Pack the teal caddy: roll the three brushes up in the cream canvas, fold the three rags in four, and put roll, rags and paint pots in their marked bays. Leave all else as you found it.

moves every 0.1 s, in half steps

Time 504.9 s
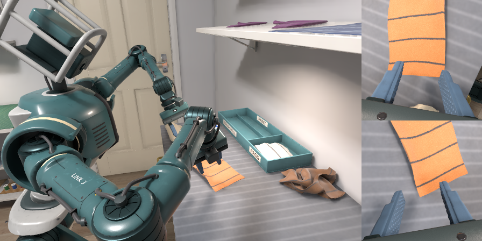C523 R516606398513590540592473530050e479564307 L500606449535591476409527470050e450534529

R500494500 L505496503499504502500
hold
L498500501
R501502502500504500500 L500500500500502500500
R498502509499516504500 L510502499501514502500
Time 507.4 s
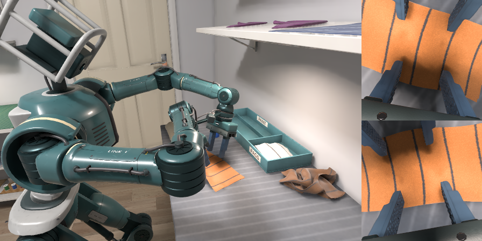C523 R512618425529594518554500416053e497563339 L525618435474595483447500585053e481555493

R499544504 L505544496e506522486
R500536500 L502536501
R500522500 L500522500
R500512500 L500514500
R500512500 L498512501
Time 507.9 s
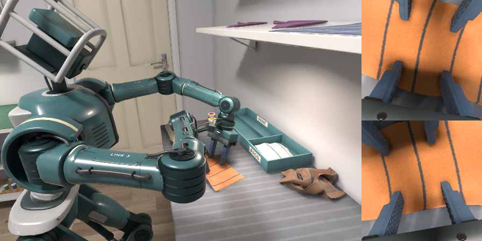C523 R512625425529594519553500415053e497568340 L526625435474595484447500585053e482559491

R500508500 L498508501
hold
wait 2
L500500500
L500492500
L503492495
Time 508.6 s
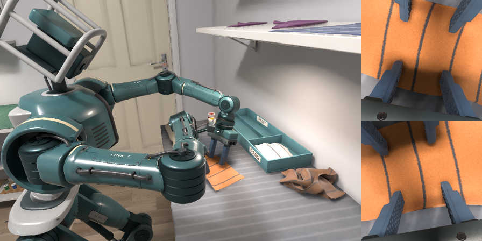C523 R512626425529594518553500415053e497568340 L526624435474595484447500585053e482559491

L505496490
L504504493
L501508498
L502510499
L502510499
